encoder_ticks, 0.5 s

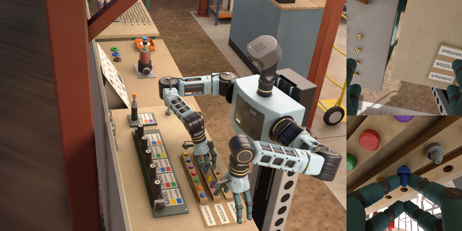R joints 84 29 -88 117 -78 73 48, 307 33 947, -26 33 -91, -79 -61 0, 5, tips 19 -11 129, 19 11 130, -19 5 128, -19 -6 128. L joints 135 64 -117 86 -73 106 -70, 462 401 1126, 0 0 -100, 0 -100 0, 112, tips 19 66 131, 19 -66 131, -19 -66 131, -19 66 131. Torso joints 675. Base. Camera 1113 1166 2076, -40 -74 -54, -89 45 5
3007,2380,1051,3383,1156,2877,2596,5,19,-11,129,19,11,130,-19,5,128,-19,-6,128,3588,2782,722,3029,1223,3257,1250,112,19,66,131,19,-66,131,-19,-66,131,-19,66,131,675,0,0,2048

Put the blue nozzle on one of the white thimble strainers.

3075,2322,1110,3189,1214,2932,2643,0,19,2,124,19,-11,119,-19,-12,119,-19,10,119,3588,2782,721,3029,1223,3257,1249,112,19,66,131,19,-66,131,-19,-66,131,-19,66,131,675,0,0,2048
